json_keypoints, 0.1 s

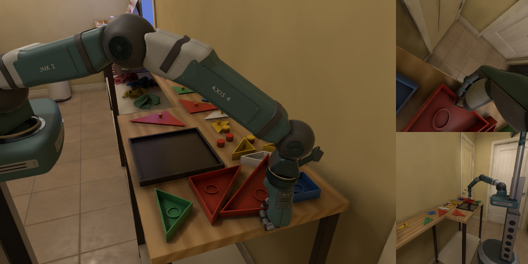R 598 -285 14, 4 64 -76, -24 -74 -63, 0, tips 14 33 125, 21 44 118, 5 46 117. Base. Camera 266 -731 532, 29 83 -48, 94 -34 -1
{"arm": {"points": [593.8, -362.1, 105.9, 600.7, -277.5, 20.4, 595.9, -292.3, 7.8], "thumb": [13.8, 32.6, 124.9], "index": [21.1, 44.2, 118.2], "middle": [5.1, 46.1, 117.4]}, "base": [0.0, 0.0, 0.000]}

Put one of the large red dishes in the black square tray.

{"arm": {"points": [593.8, -362.4, 111.1, 600.8, -277.5, 26.0, 595.9, -292.2, 13.3], "thumb": [16.1, 47.0, 120.6], "index": [20.0, 38.3, 114.5], "middle": [5.1, 44.6, 116.9]}, "base": [-0.1, 0.0, 0.001]}
